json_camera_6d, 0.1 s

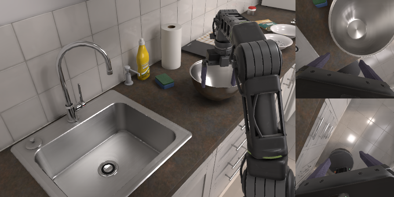R 687 -17 945, 5 80 59, 100 -6 0, 110. L 286 -62 1038, 5 80 59, 100 -6 0, 110. Camera 1645, -5 -80 -59
{"right": {"position": [0.687, -0.017, 0.945], "rotation": [-0.035, -0.591, 0.806, 0.998, -0.057, 0.001], "gripper": 0.110}, "left": {"position": [0.286, -0.062, 1.038], "rotation": [-0.035, -0.593, 0.805, 0.998, -0.058, 0.001], "gripper": 0.110}}

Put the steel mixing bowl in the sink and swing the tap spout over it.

{"right": {"position": [0.686, -0.017, 0.945], "rotation": [-0.035, -0.591, 0.806, 0.998, -0.057, 0.001], "gripper": 0.110}, "left": {"position": [0.287, -0.063, 1.038], "rotation": [-0.035, -0.593, 0.805, 0.998, -0.058, 0.001], "gripper": 0.070}}
